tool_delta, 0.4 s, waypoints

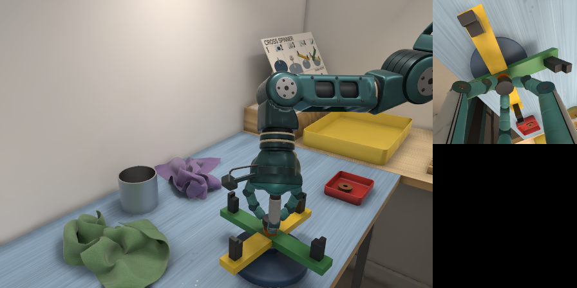R 108 387 539, 3 99 16, 12 -16 98, 30, tips 0 -24 152, 20 12 152, -20 11 151. Camera 487, 0 39 92, 100 0 0

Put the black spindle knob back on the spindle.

R500500501501484608485t500509496i491491496m509491495
